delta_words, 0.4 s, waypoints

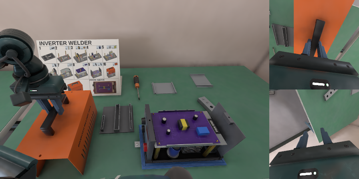R 476 226 56, 13 91 39, 6 -40 91, 43. L -254 315 258, -1 100 -1, -100 -1 -5, 22. Base. Head 17 41. Camera 1296, 0 66 75, 100 0 0

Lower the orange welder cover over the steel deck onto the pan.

L right 2 up 29 away 1 tipaway 0 close 22
